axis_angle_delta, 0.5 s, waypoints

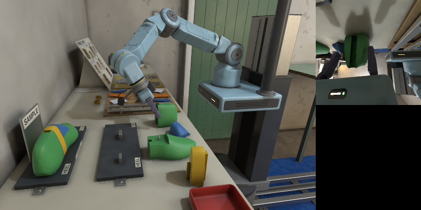R 519 340 873, -50 8 -86, 3 -99 -11, 72. Camera 622 1050 1162, -15 -92 -36, -99 16 1

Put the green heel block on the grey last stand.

position: -0.4 0.6 -1.9; rotation: 0.42 -0.91 -0.02 0.1
